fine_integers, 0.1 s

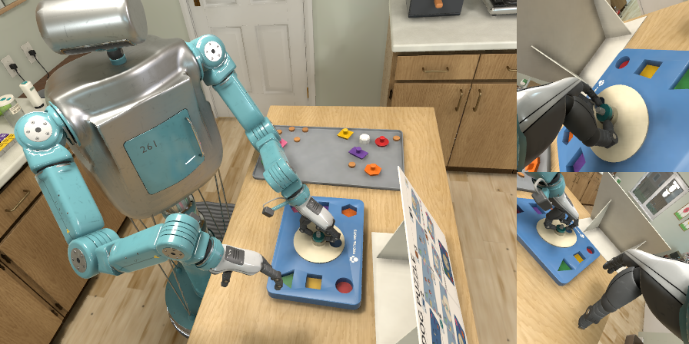R 542 -74 162, 0 0 -100, 70 71 0, 96, tips 15 -12 123, 21 106 124, 4 106 125. L 517 178 46, -1 1 -100, -94 -35 1, 21, tips 17 -21 107, 17 -70 107, 6 -45 62. Base. Camera 931 -263 883, -60 41 -68, 66 74 -14
54213,-7367,16201,-11904,-29066,23,9600,1505,-1202,12308,2121,10564,12425,405,10633,12533,51748,17759,4616,-25751,17928,226,2120,1690,-2137,10692,1724,-7028,10739,624,-4484,6236,0,0,0

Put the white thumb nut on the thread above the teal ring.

54213,-7367,16204,-11904,-29067,23,9600,1500,-1198,12309,2123,10560,12426,403,10630,12534,51746,17743,4621,-25751,17931,224,2665,1590,-1777,10639,1625,-7515,10729,624,-4472,6913,-13,12,2
